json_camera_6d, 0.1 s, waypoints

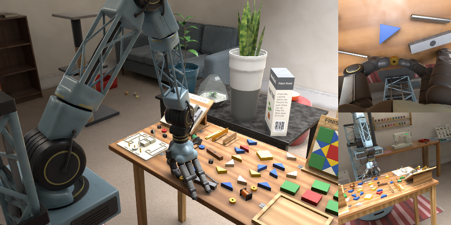R 51 263 1234, 5 92 39, 57 29 -77, 19, tips 0 -24 157, 30 116 164, 0 19 160, -30 112 167. Base. Camera 754, -2 -91 -41
{"arm": {"position": [0.051, 0.263, 1.234], "rotation": [0.821, -0.259, 0.510, 0.569, 0.293, -0.768], "gripper": 0.019, "thumb": [0.000, -0.024, 0.157], "index": [0.030, 0.116, 0.164], "middle": [0.000, 0.019, 0.160], "ring": [-0.030, 0.112, 0.167]}, "base": [0.000, 0.000, 0.000]}

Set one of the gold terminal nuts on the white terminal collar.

{"arm": {"position": [0.051, 0.259, 1.232], "rotation": [0.821, -0.259, 0.510, 0.569, 0.293, -0.768], "gripper": 0.004, "thumb": [0.000, -0.022, 0.156], "index": [0.030, 0.117, 0.164], "middle": [0.000, 0.015, 0.158], "ring": [-0.030, 0.111, 0.167]}, "base": [-0.001, 0.000, -0.001]}
